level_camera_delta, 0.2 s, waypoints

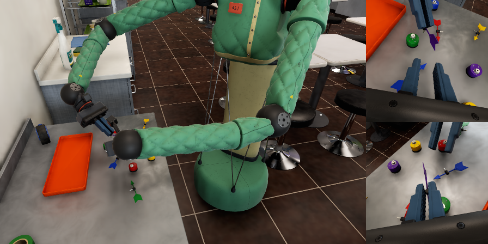R -283 569 750, 71 55 -44, -51 -4 -86, 7. L -224 567 669, -35 61 71, 90 1 44, 22. Camera 639, 0 57 82, 100 0 0

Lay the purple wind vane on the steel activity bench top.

R512500504498482500493 L520494484498517499500
